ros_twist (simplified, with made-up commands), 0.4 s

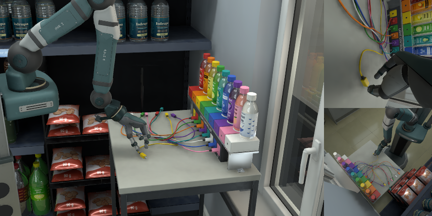R 399 -211 42, 4 -55 -84, 99 13 -4, 10, tips 15 29 125, 15 65 126, 7 43 74. Base. Camera -174 -1384 752, 45 80 -39, 87 -48 1

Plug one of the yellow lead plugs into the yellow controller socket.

twist: {linear: {x: -0.001, y: 0.003, z: -0.058}, angular: {x: -0.02, y: -0.01, z: 0.03}}
gripper: {position: 0.010}
thumb: {thumb_x: 0.000, thumb_y: 0.000, thumb_z: 0.000}
index: {index_x: 0.000, index_y: 0.000, index_z: 0.000}
middle: {middle_x: 0.000, middle_y: 0.000, middle_z: 0.000}
cmd_vel: {linear: {x: 0.000, y: 0.000}, angular: {z: 0.000}}
